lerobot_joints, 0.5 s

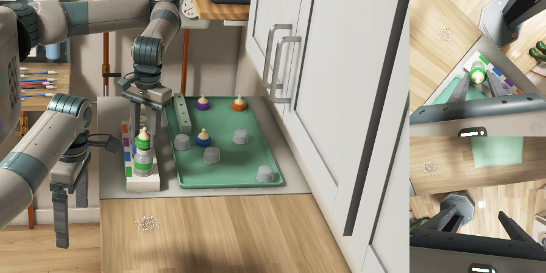R joints 92 63 -80 144 100 -96 82, 375 -282 183, 0 0 -100, 0 -100 0, 128. L joints 90 41 -88 132 -89 92 158, 444 155 140, 0 0 -100, -91 41 0, 49. Torso joints 773. Base. Camera 715 -1343 1052, -6 86 -51, 99 12 8
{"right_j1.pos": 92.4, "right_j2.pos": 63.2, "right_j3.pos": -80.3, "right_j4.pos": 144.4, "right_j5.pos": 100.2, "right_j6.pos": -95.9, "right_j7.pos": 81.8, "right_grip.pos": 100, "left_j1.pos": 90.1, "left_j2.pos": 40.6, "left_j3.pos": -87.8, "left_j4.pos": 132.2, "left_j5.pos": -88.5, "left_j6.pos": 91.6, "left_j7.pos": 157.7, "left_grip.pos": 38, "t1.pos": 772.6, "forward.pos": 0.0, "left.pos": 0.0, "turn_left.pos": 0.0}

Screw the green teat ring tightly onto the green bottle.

{"right_j1.pos": 92.4, "right_j2.pos": 63.2, "right_j3.pos": -80.3, "right_j4.pos": 144.4, "right_j5.pos": 100.2, "right_j6.pos": -95.9, "right_j7.pos": 81.8, "right_grip.pos": 100, "left_j1.pos": 89.0, "left_j2.pos": 40.6, "left_j3.pos": -88.3, "left_j4.pos": 132.4, "left_j5.pos": -89.9, "left_j6.pos": 91.3, "left_j7.pos": 158.2, "left_grip.pos": 30, "t1.pos": 772.8, "forward.pos": -0.1, "left.pos": -0.2, "turn_left.pos": 0.0}
